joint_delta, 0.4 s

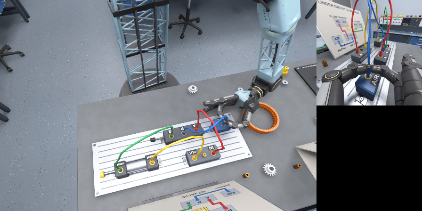R joints -21 86 16 80 93 -96 78, 699 101 83, 30 -93 -20, -95 -30 0, 4, tips 0 -16 158, 30 102 174, 0 11 160, -30 95 176. Torso joints 776. Base. Camera 906 -272 781, -48 18 -86, 37 93 -2

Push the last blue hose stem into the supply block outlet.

R497502504497502501499496t500518488i500506496m500471478 B500500500
